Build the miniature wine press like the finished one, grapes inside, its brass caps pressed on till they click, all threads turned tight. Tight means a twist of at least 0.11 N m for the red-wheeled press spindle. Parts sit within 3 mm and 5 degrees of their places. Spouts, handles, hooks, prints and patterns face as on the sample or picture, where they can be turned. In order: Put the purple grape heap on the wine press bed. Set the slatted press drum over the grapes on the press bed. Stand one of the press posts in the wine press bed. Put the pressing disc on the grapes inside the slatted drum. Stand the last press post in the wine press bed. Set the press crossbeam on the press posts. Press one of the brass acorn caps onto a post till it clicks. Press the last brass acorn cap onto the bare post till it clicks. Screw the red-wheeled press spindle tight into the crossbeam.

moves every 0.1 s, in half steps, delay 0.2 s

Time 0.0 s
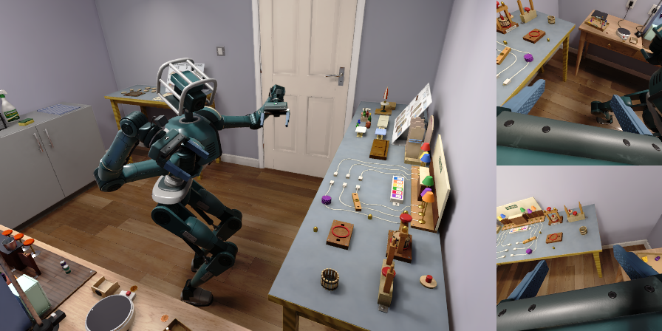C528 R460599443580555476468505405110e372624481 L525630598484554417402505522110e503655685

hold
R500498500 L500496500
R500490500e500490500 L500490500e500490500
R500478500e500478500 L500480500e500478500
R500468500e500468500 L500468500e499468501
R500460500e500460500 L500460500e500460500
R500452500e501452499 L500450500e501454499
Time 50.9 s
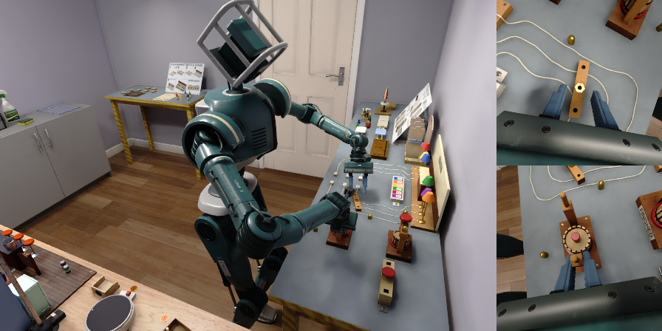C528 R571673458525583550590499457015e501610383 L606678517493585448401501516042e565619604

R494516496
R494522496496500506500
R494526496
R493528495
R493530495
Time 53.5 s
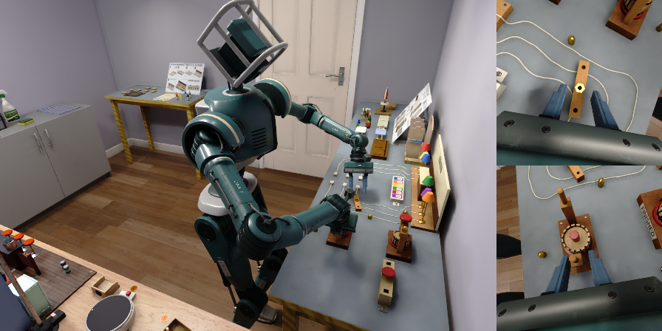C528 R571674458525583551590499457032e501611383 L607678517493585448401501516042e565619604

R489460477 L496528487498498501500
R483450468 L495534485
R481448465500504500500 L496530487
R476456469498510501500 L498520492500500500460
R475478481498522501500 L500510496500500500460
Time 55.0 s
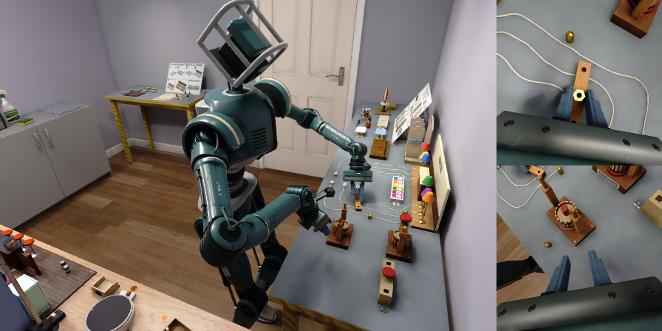C528 R553666449545585528553500415032e481608376 L606686513492584447401501515021e565624601

R488506499498516501500
R496502500
hold
hold
hold
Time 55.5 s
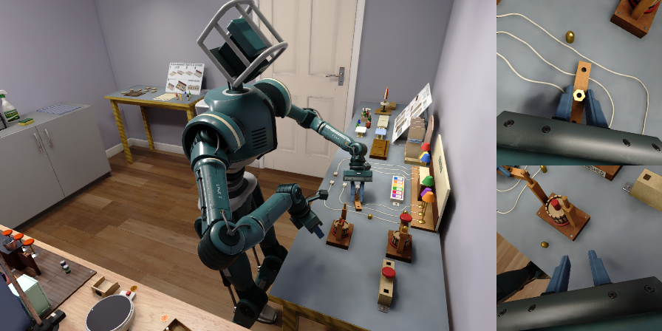C528 R550668448548586520539500408032e480611377 L606686513493584447401501515021e565624601

L500486500
L498466496
L486442485502504499500
L470428470500508500500
L457424456500510500500
L446426448500512500500
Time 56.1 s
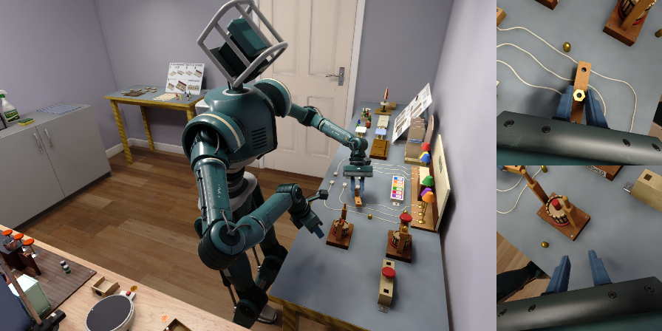C528 R550668449548586520539500408032e480611377 L603677511492585447402501517021e565621602

L441426442500514500500
L441430442498514501500
L436436437499514503500
L432448433501514502500
L428462428500514500500
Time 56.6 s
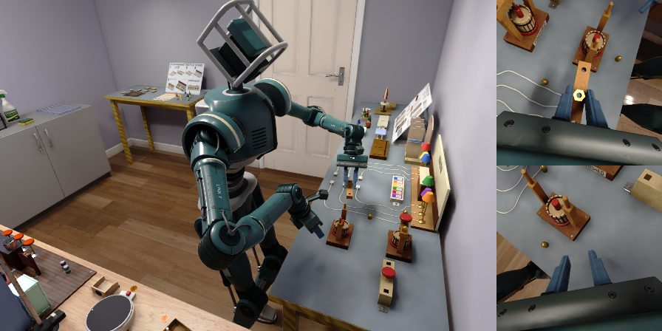C528 R550668449548586520539500408032e480611377 L589658497486584448404501528021e571620597

L426474425498514501500
L428484428498514501500
L433494435500512500500
L455510457500508500500
L480522481
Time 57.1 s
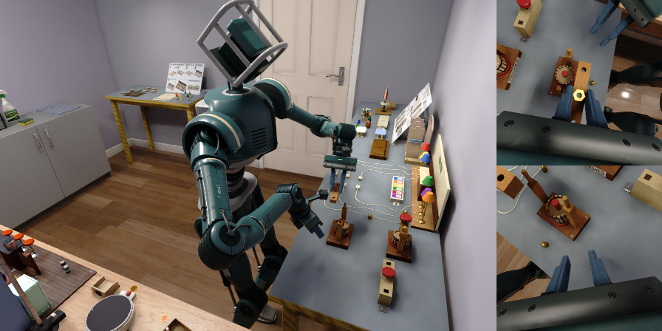C528 R550668449548586520539500408032e480611377 L569650478479584451409501541021e578627579

L496520495
hold
hold
hold
L511500490
L523502478
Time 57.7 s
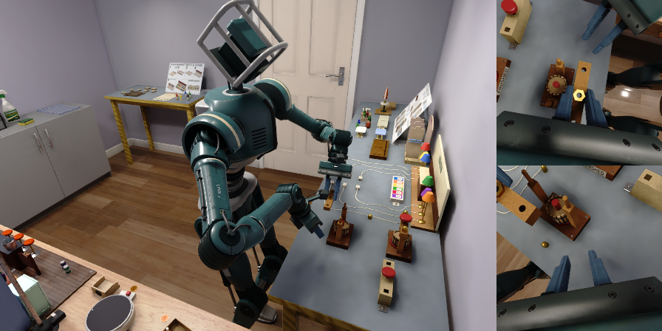C528 R550668449548586520539500408032e480611377 L565653474478584451410501543021e578630572

L534502468
L538504464
L534510468
L523516478
L512518488
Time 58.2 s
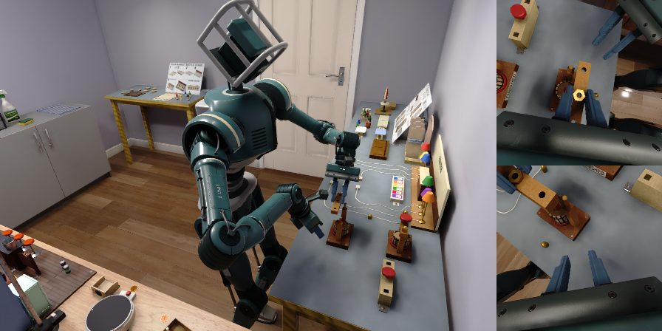C528 R550668449548586520539500408032e480611377 L571654468477584451410501543021e580630566

L503518496
L500522500
L500526500
L500524500
L500520500
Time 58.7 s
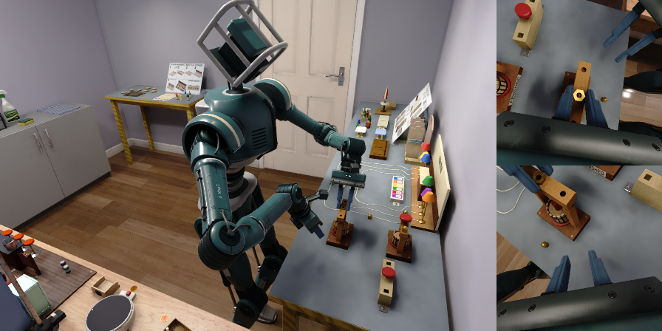C528 R550668449548586520539500408032e480611377 L575658465478584451410501543021e579631564

hold
hold
L500502500500500500515
hold
hold
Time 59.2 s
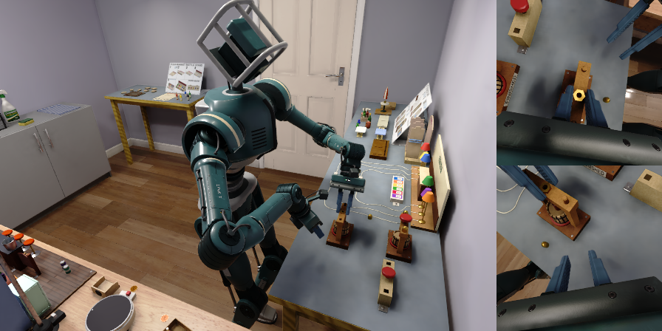C528 R550668449548586520539500408032e480611377 L575662465478584451410501543021e578632565

hold
L500498500
R501504511500498500500 L502488504
R503508525500496500504 L505474511
R507514546500492500500 L510456517
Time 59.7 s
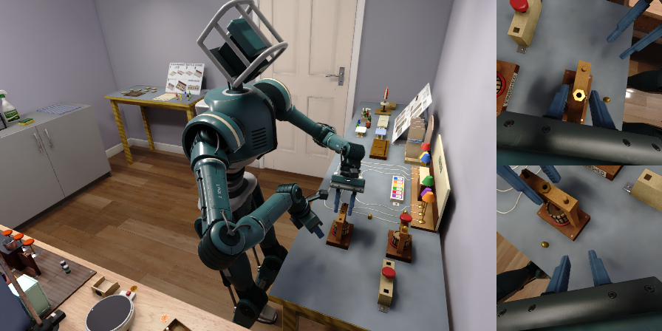C528 R550668449548586520539500408032e480611377 L574662465478584451410501543036e578633565

R508518563499488498500 L516448523500498500500
R509524578501486497500 L530462530500486500500
R511526583501484497500 L543484535500474500500
R511528574502486499500e553536541 L551504537500468500500
R511530559500488500500e542528537 L555516536500466500500
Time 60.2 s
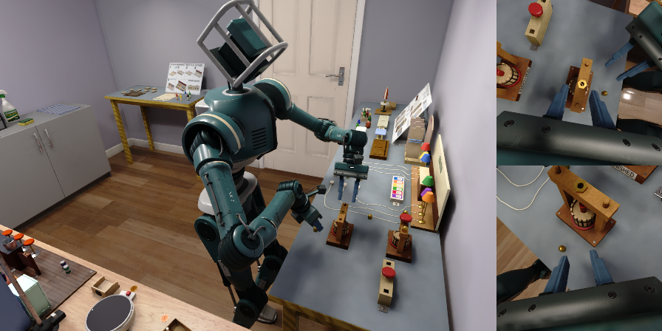C528 R552672464546585525548499412036e490618382 L580652471481584450407501536036e580628569

R508530536e523522524 L553522532500466500500
R505526515e507516514 L551526531500464500500
R504516503e500508504 L548532530500464500500
Re498502501 L544536527500466500500
L543542528502466499500
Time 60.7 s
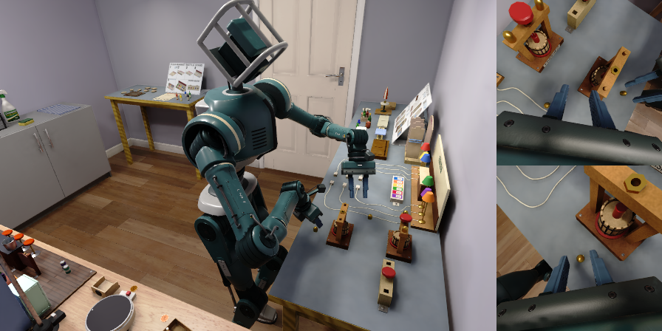C528 R554680475545585528554499416036e499626391 L594657480498584446400501505036e577627580

L542544527502464499500
L542544527500464500500
L540544527500466500500
L538548524500468500500
L532548516500474500500
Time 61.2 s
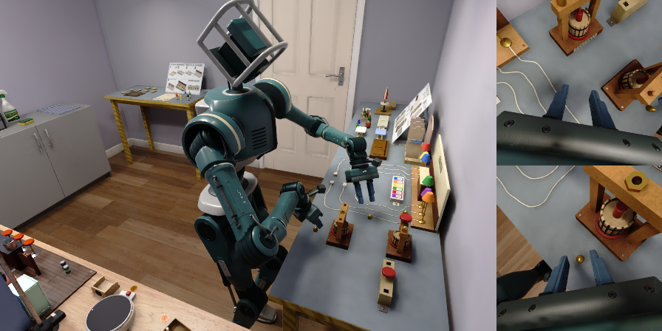C528 R554680475545585528554499416036e499626391 L605668487515584448404500473036e572629586

L520542506500484500500
L508532498
L503518496
hold
hold
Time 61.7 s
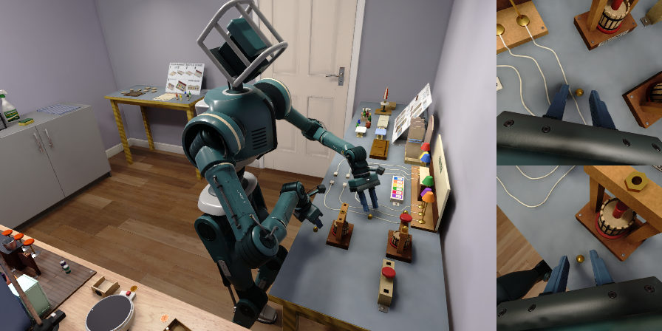C528 R554680475545585528554499416036e499626391 L611679489522584451409500458036e569633586

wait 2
R502514504502500499500
R504528505
R505532506
R506528504
R504516503
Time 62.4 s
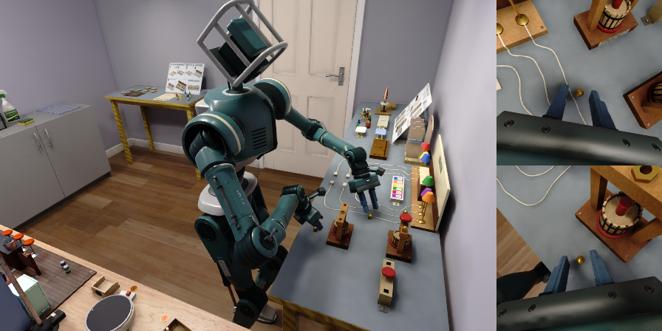C528 R555684476545585529554500416036e498628392 L611679489522584451409500459036e569633585

hold
hold
R500500500500500500464
hold
hold
hold
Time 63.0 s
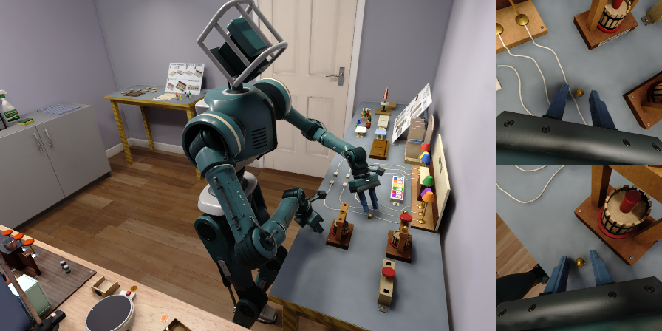C528 R555687476545585529554499416032e498629393 L611679489522584451409500459036e569633585

hold
hold
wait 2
R500486500
R502470499e509484491
R506446490e512470483
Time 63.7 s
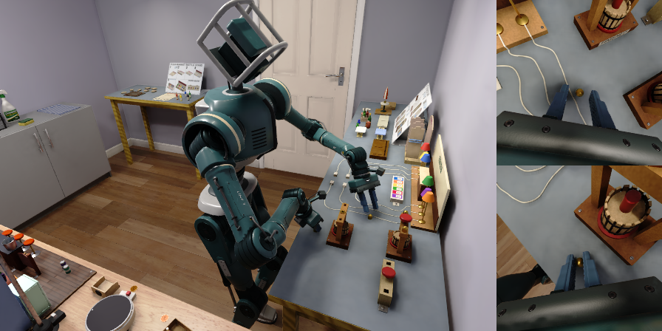C528 R555686476545585529554500416014e498629393 L611679489522584451409500459036e569633585

R510428480500498500500e510456475
R519418466e507444468
R526416457500498500500e501440464
R528418449500496500500e493434463
R531422445e490432465
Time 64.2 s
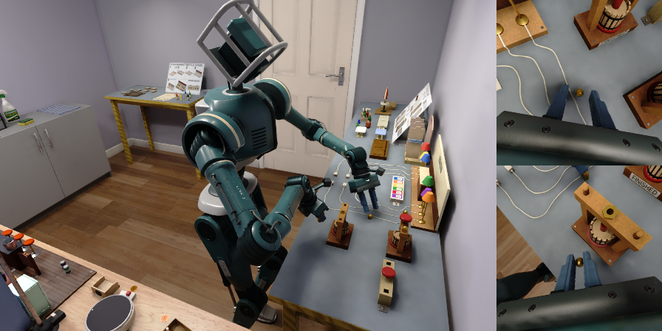C528 R558672472545584529555499416014e500620388 L611679489522584451409500459036e569633585

R534428441500496500500e483442470
R531444445e480456476
R522478463e487474486
R510510484e494498496
R502516495
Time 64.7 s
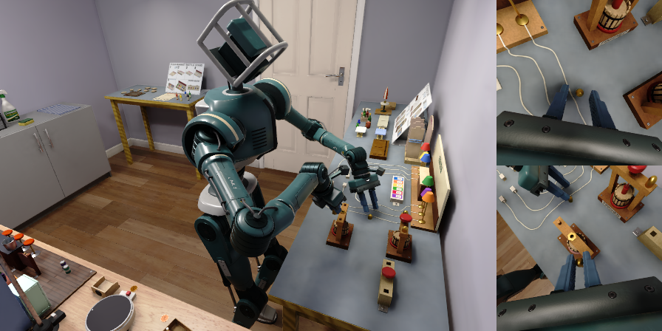C528 R566652457544585530557499418014e497605380 L611679489522584451409500459036e569633585

hold
R500502500
hold
hold
hold
R509502505
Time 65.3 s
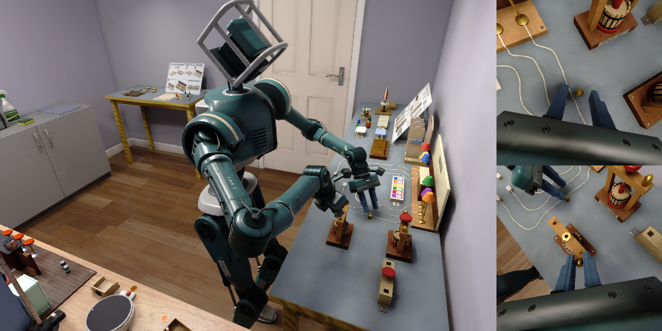C528 R567654455544585530557499418014e496605379 L611679489522584451409500459036e569633585

R517504512
R522510514
R519516513
R512516507
R504514503
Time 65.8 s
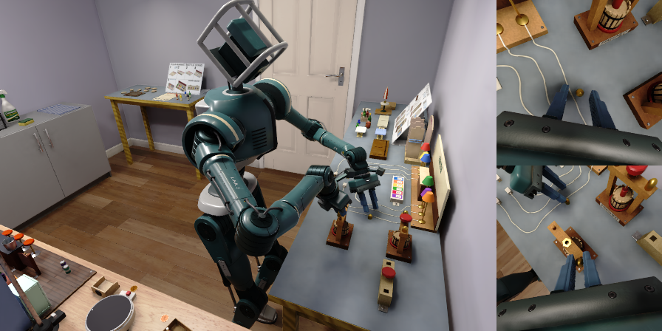C528 R571655457544585530557499418014e499606381 L611679489522584451409500459036e569633585

R500512500
R500512500
R500510500
R500510500
R499508498
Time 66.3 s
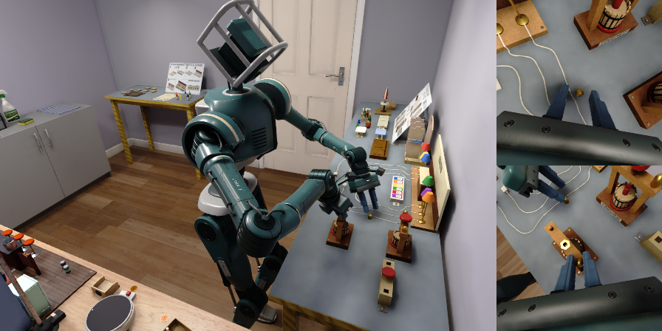C528 R572659458544585530557499418014e501608382 L611679489522584451409500459036e569633585

R499510498
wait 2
R498516496497500504500
R496522497
R496530495498502505500
R496536495497502508500
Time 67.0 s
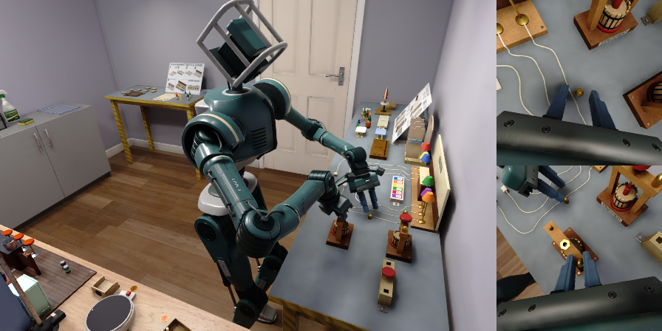C528 R572659458545584530558499418014e500608382 L611679489522584451409500459036e569633585

R495540494
R495544494
R495544494
hold
hold
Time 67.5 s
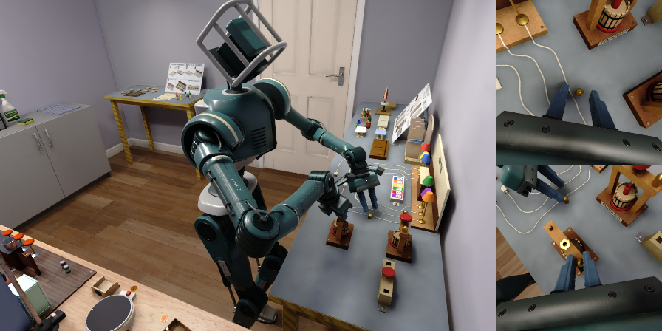C528 R572660458545584530557499418014e500609382 L611679489523584451409500459036e569633585

R496534495
R498526496498502505500
R499516498499500503500
R499510498
R500506500
R500502500500500500500
hold
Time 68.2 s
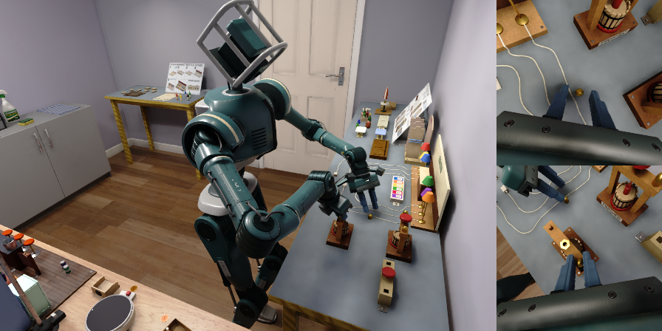C528 R572660458544584530557499418014e500609382 L611679489522584451409500459036e569634585

R502502499500500500515
hold
hold
hold
R498498501 L500504500
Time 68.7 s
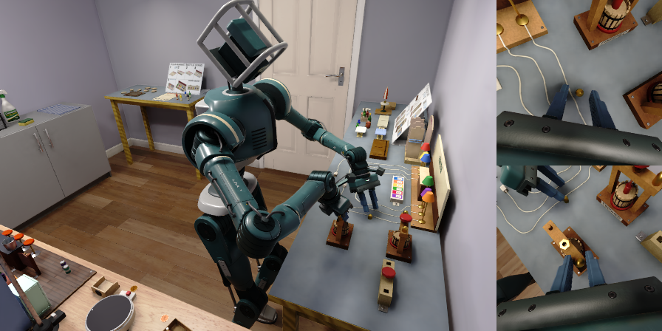C528 R572660458544585530557499418027e500609383 L611679489522584451409500459036e569633585

R495486498 L499514494
R492470493e496478491 L497526490501500497500
R491452486497496499500e493464486 L499530489
R492446479496490502500 L501528493500498500464
R501466470491480504500 L502518495
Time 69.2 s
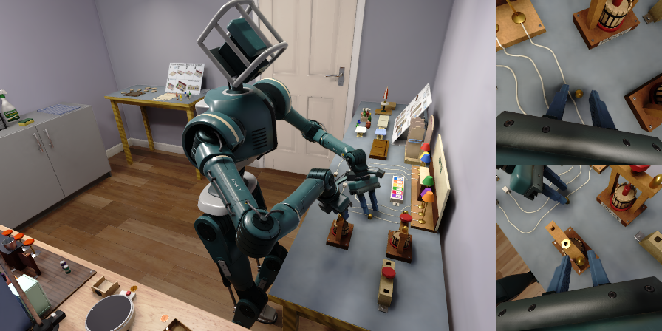C528 R571657457544584530557499418029e500607382 L611682488523584451409501459036e568635584

R515496462487470504500
R523512460485466505500
R523514460485466505500
R520514459484464503500
R520514459484464503524
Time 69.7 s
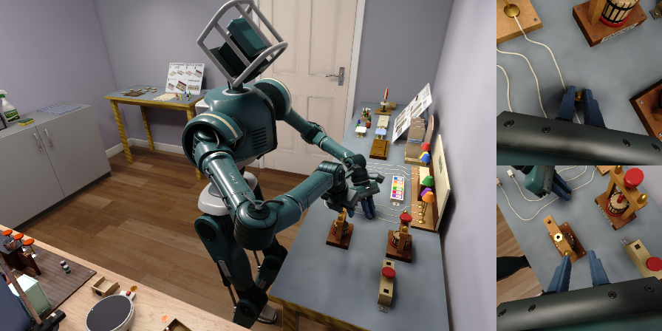C528 R573651449536588530572494431029e499599379 L611686487523584451409501458015e568636582

R522514458485466505500
R522514458485466505500
R522514458484464503500
R521514456484464503500
R523514456485466505500
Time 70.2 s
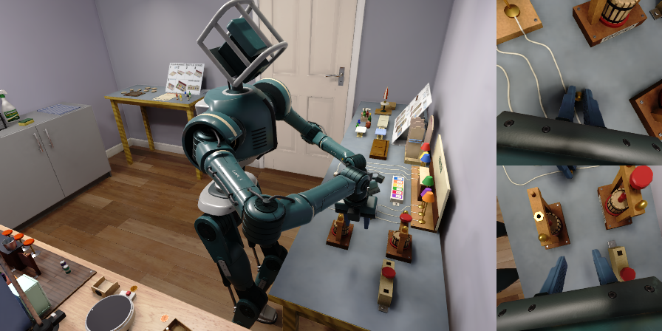C528 R578655438522594526591490459048e504597381 L611686487523584451409501458015e568636583

R524514457485466505500
R522514458484464503500
R522514458484464503500
R523514456484466503500
R525514455484466503500
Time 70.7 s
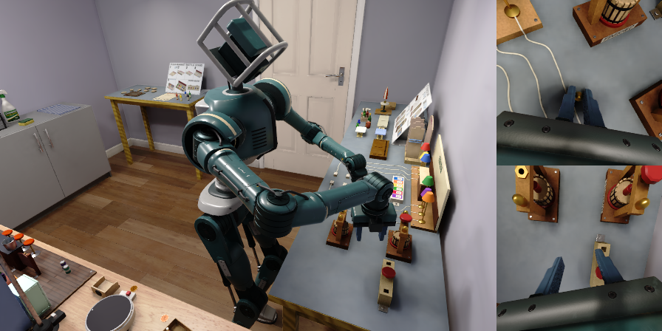C528 R584658426511598517599491492053e511596385 L611686487523584451409501458015e568636583

R523512456484466503500
R523512456485466505500
R522518458487468504500
R520522464487470504500
R513530476490480503500
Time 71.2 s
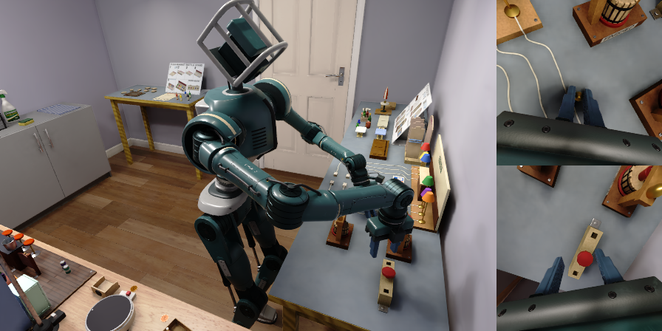C528 R591661414503600505597496524053e518595390 L611686487523584451409501458015e568636582

R506532490
R501522497
R500506500499500498500
hold
hold
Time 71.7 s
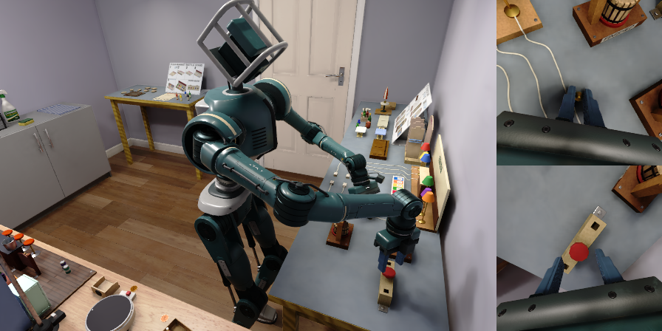C528 R594668409500600499592500538053e522598394 L611686487523584451409501458015e568636582

L500488500
L497474499
L489454496500502500500
L477440493
L457434490500504500500
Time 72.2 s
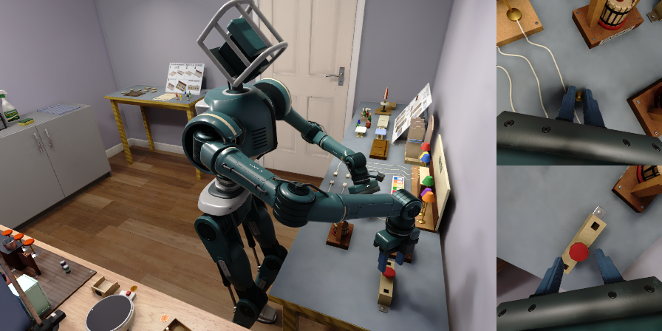C528 R594668409501600499592500538053e521598394 L611683487523584451409501458015e568636583

L439436485500506500500
L434436483500506500500
L433436481500506500500
L431436482500506500500
L431438482500506500500
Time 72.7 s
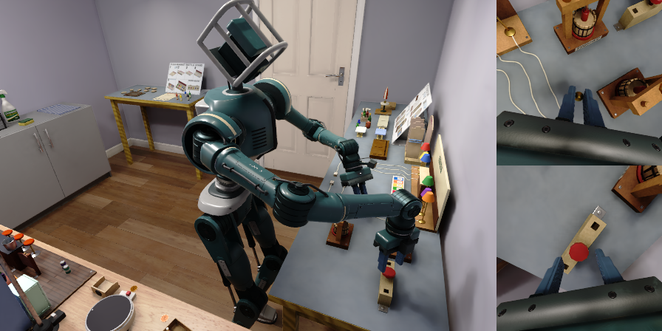C528 R594668409501600499592500538053e521598394 L599666484522584450408501461015e570633584

L437444484501506502500
L444456485
L464484491500504500500
L485512496500502500500
L496516500
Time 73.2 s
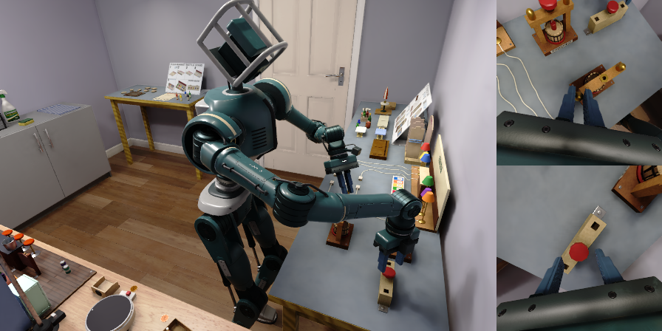C528 R594668409501600499592500538053e521598394 L582651480519584450406501466015e573633577

hold
hold
hold
L502502490
L503504479
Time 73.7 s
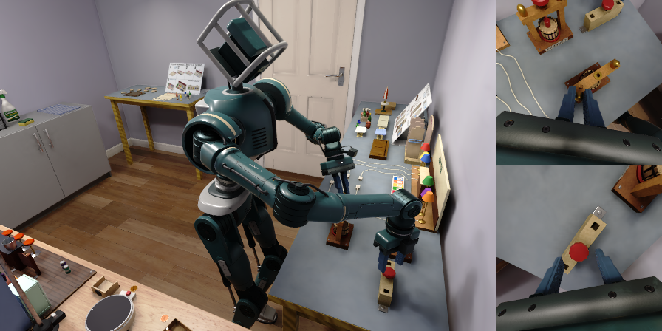C528 R594668409501600499592500538053e521598394 L579653479519584450406501467015e572634577

L505510473
L504514476
L504516485498500501500
L502514495
L500514500
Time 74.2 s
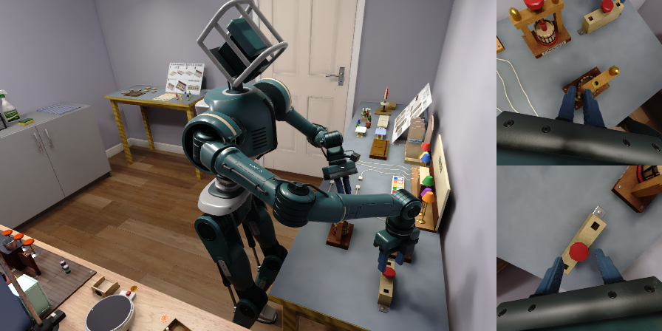C528 R594668409501600499592500538053e521598394 L580655474518584450406501467015e573636572

L498512501
L500512500
L501510502
L501508502503500501500
L499510503
